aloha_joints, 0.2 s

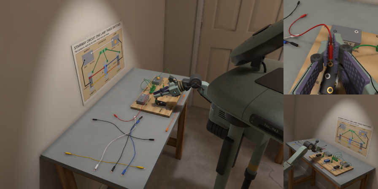R joints 85 58 -67 132 -94 64 -7, 695 -4 97, 63 64 -45, 71 -70 0, 7. Torso joints 618. Base. Camera -180 715 823, 69 -48 -54, -58 -81 -2
[1.480, 1.014, -1.171, 2.312, -1.636, 1.122, -0.131, 0.06, 0.618, 0.000, 0.000, 0.000]

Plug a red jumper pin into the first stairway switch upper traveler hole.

[1.480, 1.014, -1.172, 2.312, -1.636, 1.122, -0.131, 0.00, 0.618, 0.000, 0.000, 0.000]
